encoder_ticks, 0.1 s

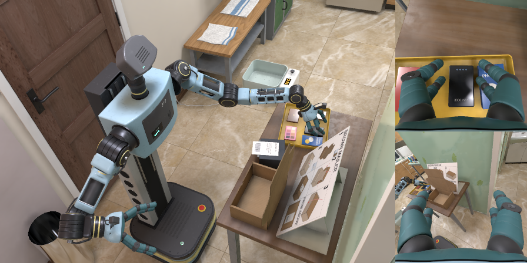R joints -16 53 72 114 112 -90 77, 372 -444 392, 76 53 -37, 47 -85 -24, 112, tips 19 -66 131, 19 66 131, -19 66 131, -19 -66 131. L joints 39 25 3 56 24 -64 81, 665 459 38, 58 6 -81, 14 -99 2, 61, tips 19 38 131, 19 -39 131, -19 -39 131, -19 38 131. Torso joints 682. Base. Camera 824 -773 1348, -39 56 -74, 88 46 -11
1864,2656,2863,3342,3317,1028,2928,112,19,-66,131,19,66,131,-19,66,131,-19,-66,131,2497,2332,2084,2685,2318,1321,2969,61,19,38,131,19,-39,131,-19,-39,131,-19,38,131,682,0,0,2048

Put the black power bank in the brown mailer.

1864,2658,2862,3341,3317,1029,2929,112,19,-66,131,19,66,131,-19,66,131,-19,-66,131,2485,2334,2080,2714,2306,1306,2980,62,19,38,131,19,-39,131,-19,-39,131,-19,42,132,681,0,0,2048
